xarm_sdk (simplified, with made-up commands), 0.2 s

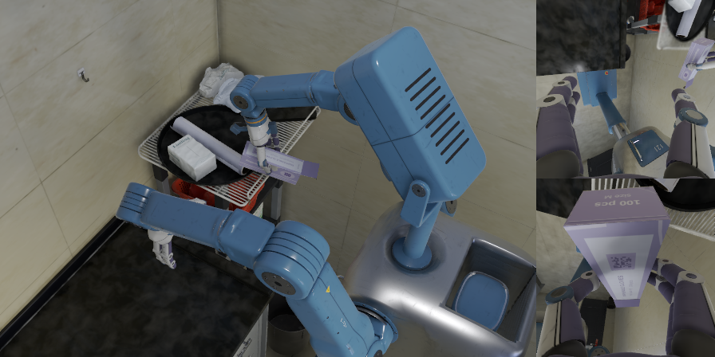R 534 -219 1197, -27 -9 -96, 32 -95 0, 51, tips 0 -36 145, 12 32 146, -12 32 147. L 532 170 1312, 0 -45 -89, -1 -89 45, 126, tips 0 75 145, 12 -74 147, -12 -74 147. Camera 24 720 2338, 32 -58 -75, -86 -51 3
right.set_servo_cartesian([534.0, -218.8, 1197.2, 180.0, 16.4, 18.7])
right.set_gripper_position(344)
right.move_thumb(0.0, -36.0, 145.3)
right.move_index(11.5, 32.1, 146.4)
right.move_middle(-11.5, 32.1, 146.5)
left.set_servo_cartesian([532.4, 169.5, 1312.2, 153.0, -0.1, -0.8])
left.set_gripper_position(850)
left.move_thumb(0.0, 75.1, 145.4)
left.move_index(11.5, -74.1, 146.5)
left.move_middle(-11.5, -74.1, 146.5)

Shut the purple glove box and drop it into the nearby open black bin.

right.set_servo_cartesian([521.9, -198.6, 1191.2, 182.1, 17.4, 0.8])
right.set_gripper_position(243)
right.move_thumb(0.0, -26.6, 143.6)
right.move_index(11.5, 25.2, 145.4)
right.move_middle(-11.5, 24.6, 145.4)
left.set_servo_cartesian([529.0, 159.4, 1284.4, 148.4, 0.2, -0.9])
